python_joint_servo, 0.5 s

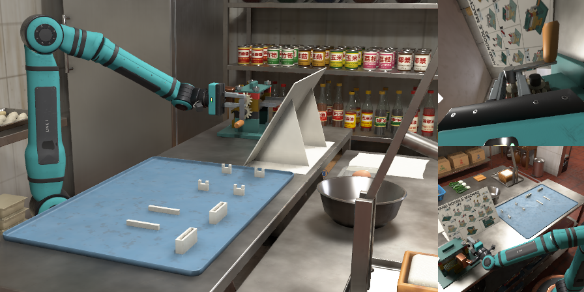R joints -54 -4 125 -115 54 39, 579 428 143, 99 11 0, 0 0 -100, 21. Base. Camera 1422 -1436 495, -43 87 -25, 89 45 0
arm.servo_j([-0.938, -0.071, 2.176, -2.009, 0.946, 0.681])
arm.gripper.move(0.021)
base.move(0.000, 0.000, 0.000)

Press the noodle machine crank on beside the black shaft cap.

arm.servo_j([-0.951, -0.057, 2.164, -2.008, 0.956, 0.675])
arm.gripper.move(0.000)
